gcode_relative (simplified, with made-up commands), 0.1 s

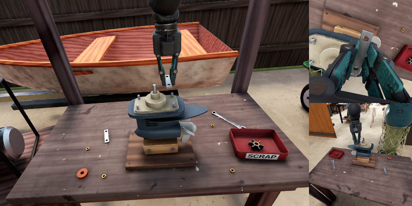R 758 -252 294, 1 0 -100, 23 -97 0, 17. Base. Camera 236 -331 553, 80 20 -56, 20 -98 -7

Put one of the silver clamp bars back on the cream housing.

G91 G1 X-12.3 Y-6.3 Z-3.8 A0.0 B0.0 C-0.2 S0.5
